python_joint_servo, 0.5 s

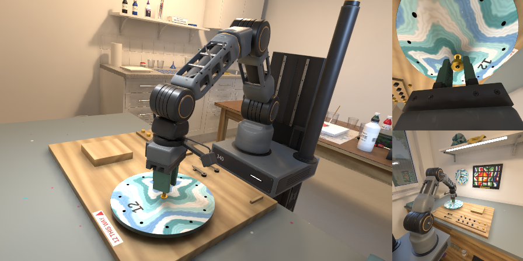R joints -13 36 87 0 57 -106, 561 120 84, 0 0 -100, 87 49 0, 25. Torso joints 486. Base. Camera 858 517 393, -64 -69 -33, -75 65 12
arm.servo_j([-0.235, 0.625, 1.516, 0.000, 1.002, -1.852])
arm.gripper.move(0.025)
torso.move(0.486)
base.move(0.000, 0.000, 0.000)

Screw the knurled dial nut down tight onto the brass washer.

arm.servo_j([-0.235, 0.649, 1.528, 0.000, 0.966, -1.852])
arm.gripper.move(0.000)
